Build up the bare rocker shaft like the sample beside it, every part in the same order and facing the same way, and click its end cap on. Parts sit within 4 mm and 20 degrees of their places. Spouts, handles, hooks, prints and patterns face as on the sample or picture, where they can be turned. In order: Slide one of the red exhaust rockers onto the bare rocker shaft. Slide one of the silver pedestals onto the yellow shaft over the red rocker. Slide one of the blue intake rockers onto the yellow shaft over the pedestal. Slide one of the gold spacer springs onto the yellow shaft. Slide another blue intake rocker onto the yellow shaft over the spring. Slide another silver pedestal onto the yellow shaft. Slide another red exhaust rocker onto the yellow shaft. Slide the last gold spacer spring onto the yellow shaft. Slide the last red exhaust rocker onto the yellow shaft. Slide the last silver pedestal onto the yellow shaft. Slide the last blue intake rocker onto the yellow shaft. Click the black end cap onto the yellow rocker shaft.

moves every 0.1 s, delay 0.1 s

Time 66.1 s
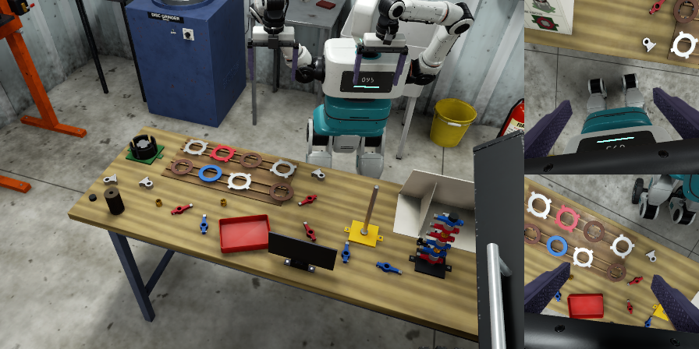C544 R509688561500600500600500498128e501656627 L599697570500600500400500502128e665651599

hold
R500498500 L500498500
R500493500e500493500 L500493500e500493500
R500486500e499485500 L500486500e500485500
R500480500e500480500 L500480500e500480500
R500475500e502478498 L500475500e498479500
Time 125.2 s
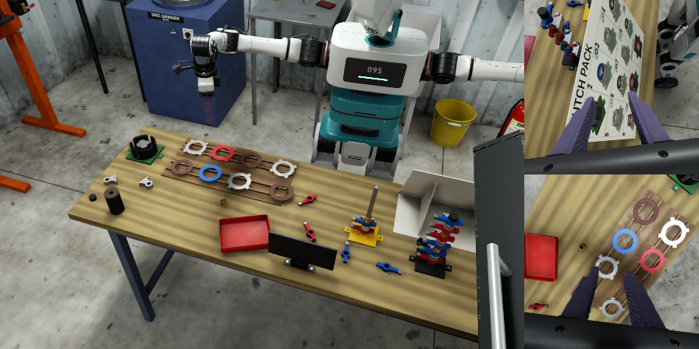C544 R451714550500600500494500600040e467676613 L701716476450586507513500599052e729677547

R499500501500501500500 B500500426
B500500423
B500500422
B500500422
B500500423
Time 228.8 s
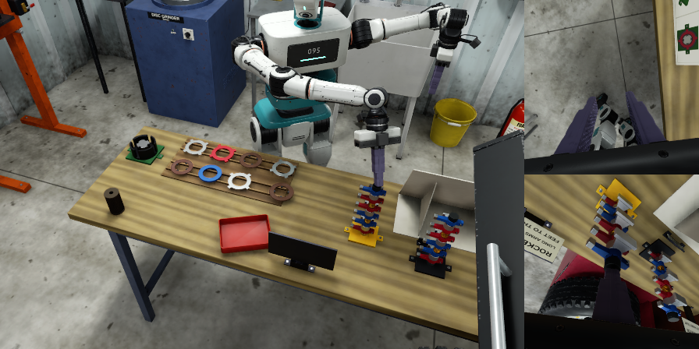C544 R592730477511586451598500521000e518679542 L658713587500600500466500406046e673674655

R500508499
R500511498
R500515497
R500517496
R500519496
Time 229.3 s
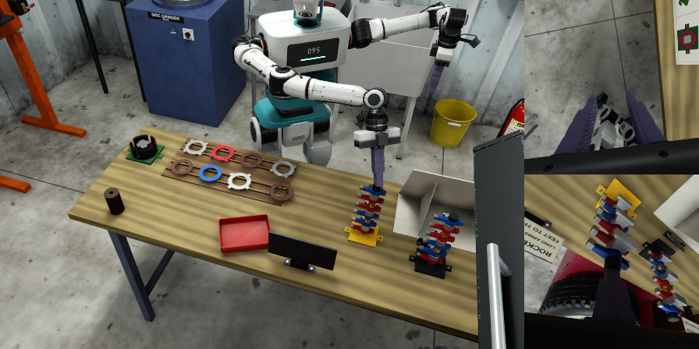C544 R592730477511586450598499521000e518680542 L658713587500600500466500406046e673674655

R500520495
R500521495
R500520496
R500516497
R500511498
R500507499
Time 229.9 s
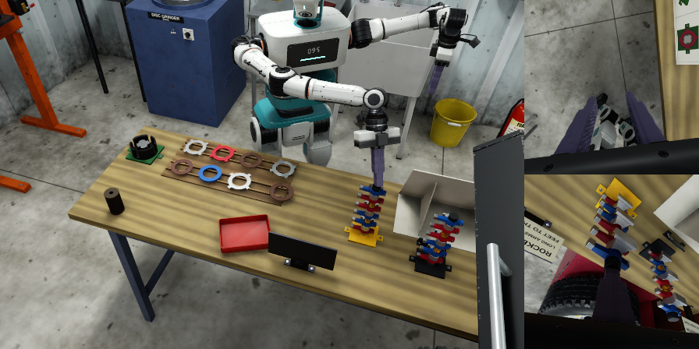C544 R592730477511586451598500521000e518680542 L658713587500600500466500406046e673674655

R500503499
hold
R500502500
hold
hold
R495497505501500500500
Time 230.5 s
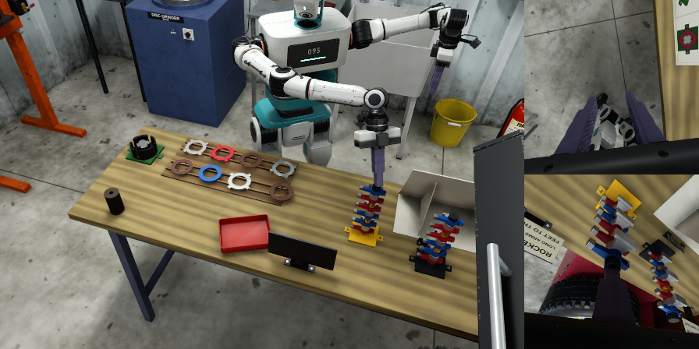C544 R592730477511587451598500521000e518679542 L658713587500600500466500406046e673674655

R490491511503500501540
R482484520506500501540
R475480529509500502540
R469477535510500502540
R467476537511500502540
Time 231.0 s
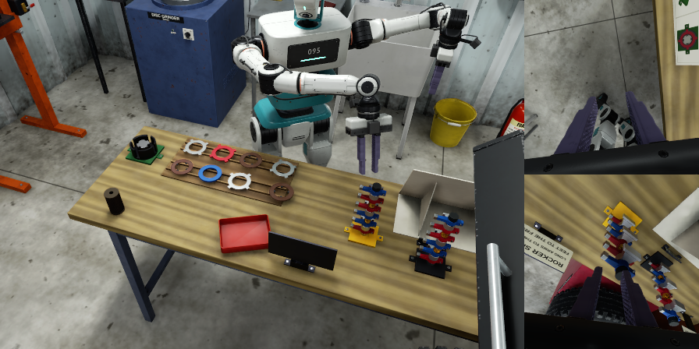C544 R579720491508593463598500521059e505674538 L658713587500600500466500406046e673674655

R470479533511500502500
R475482528509500502500
R483488520506500502500
R490493512504500502500
R496497505
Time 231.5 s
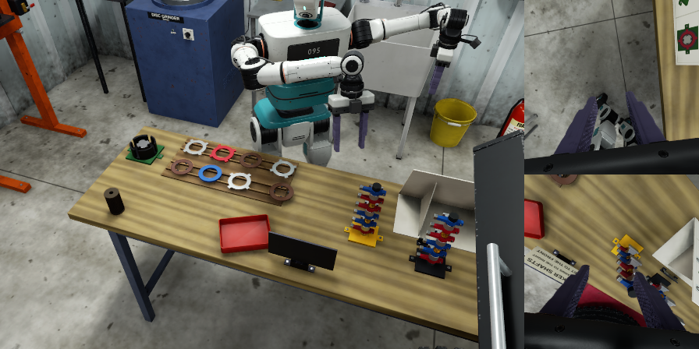C544 R569713502506596474598500522070e495669537 L658713587500600500466500406046e673674655

R499499501
hold
hold
hold
hold
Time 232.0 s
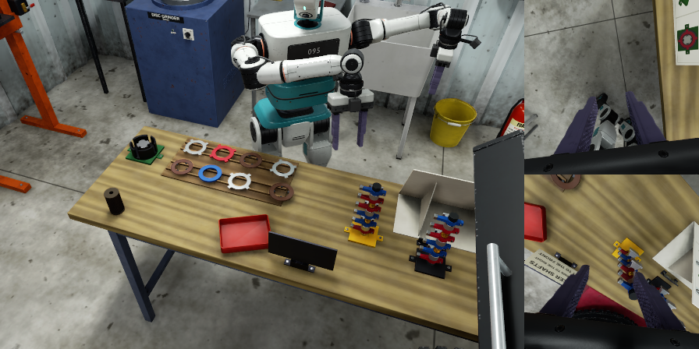C544 R569713503505597474598501521070e495669537 L658713587500600500466500406046e673674655

hold
hold
hold
hold
hold
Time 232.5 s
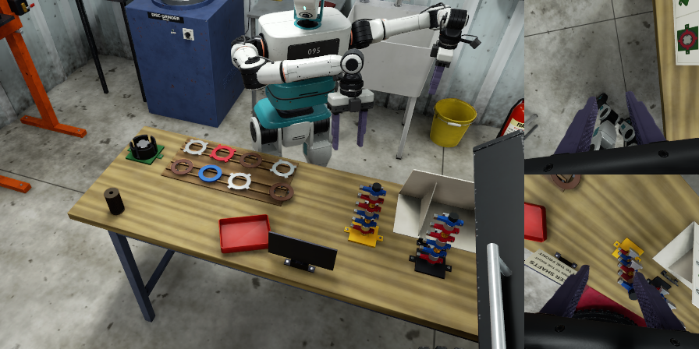C544 R569713502505597474598501521070e495669537 L658713587500600500466500406046e673674655

done
